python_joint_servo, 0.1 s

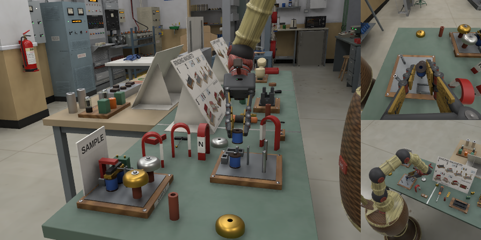R joints 29 15 57 83 48 65 24, 469 -25 109, 0 77 -64, 100 -1 0, 28. Torso joints 320. Base. Camera 444 798 400, 21 -93 -31, -98 -20 -5
arm.servo_j([0.500, 0.259, 0.997, 1.453, 0.846, 1.126, 0.419])
arm.gripper.move(0.028)
torso.move(0.320)
base.move(0.000, 0.000, 0.000)

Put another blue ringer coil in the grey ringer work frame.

arm.servo_j([0.499, 0.266, 0.999, 1.448, 0.849, 1.123, 0.414])
arm.gripper.move(0.000)
